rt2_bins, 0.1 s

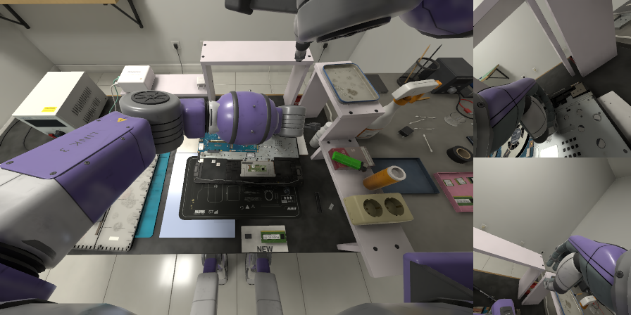R 480 -124 337, 38 -16 -91, 84 -34 42, 24, tips 15 28 124, 24 67 125, 6 66 125, -10 40 66. L 529 -130 14, 6 0 -100, -99 -11 -6, 0, tips 18 -38 106, 19 -52 107, 6 -44 68, -10 -40 60. Base. Head 0 63. Camera 164 0 500, 46 0 -89, 0 -100 0

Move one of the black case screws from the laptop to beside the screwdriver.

0 128 128 128 128 128 128 192 128 128 128 128 128 128 128 128 128 128 128 128 128 128 130 128 128 128 255 128 128 128 128 128 128 128 128 127 128 127 128 128 128 128 128 128
